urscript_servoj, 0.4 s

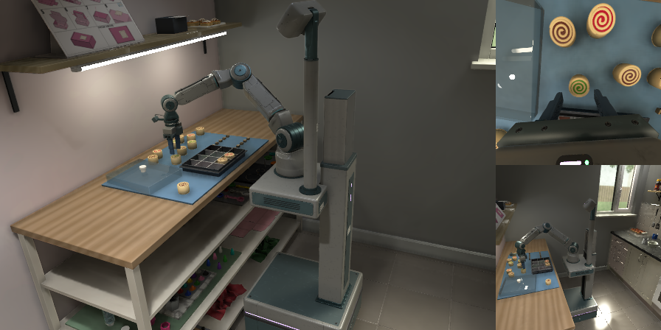R joints -154 -50 -118 88 -46 70 32, 610 117 84, 0 0 -100, 20 -98 0, 60. Torso joints 487. Base. Camera -559 1552 781, 44 -80 -40, -89 -46 -6
servoj([-2.6952, -0.8713, -2.0555, 1.5322, -0.7991, 1.2289, 0.5624])
rq_move(117)
set_torso([0.487])
set_base([0.000, 0.000, 0.0000])

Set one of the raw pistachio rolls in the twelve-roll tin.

servoj([-2.7057, -0.9171, -2.0813, 1.5475, -0.8427, 1.1838, 0.5828])
rq_move(124)
set_base([0.000, 0.000, 0.0003])
